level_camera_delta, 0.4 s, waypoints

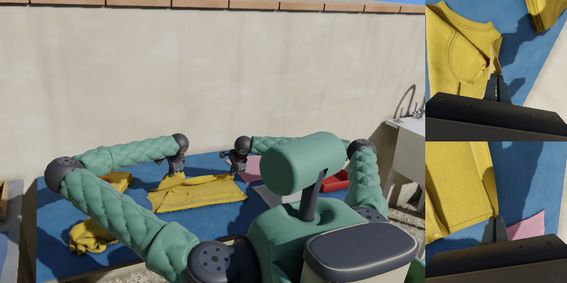R 144 873 1556, -17 91 39, -36 -42 83, 4. L -144 817 1423, -18 90 39, -35 -43 83, 4. Base. Camera 1736, 2 41 91, 100 -5 0

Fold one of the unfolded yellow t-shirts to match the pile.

R508508481520500508497 L518519456518500508501
